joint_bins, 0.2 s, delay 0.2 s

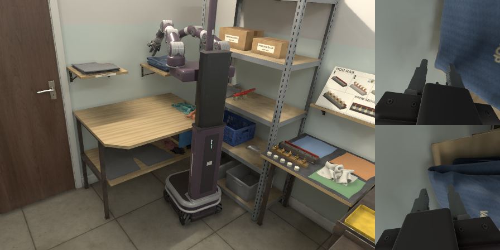R joints -6 73 -6 43 5 33 83, 771 -102 1245, 59 11 -80, -79 -14 -60, 38. L joints -12 63 -1 57 -27 28 -48, 740 94 1248, 60 9 -79, -78 -14 -61, 39. Torso joints 984. Base. Camera -1618 1051 1744, 78 -46 -43, -48 -87 6

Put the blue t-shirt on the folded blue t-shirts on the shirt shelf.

128 112 129 141 127 135 129 103 127 114 126 138 138 137 119 105 128 128 128 128
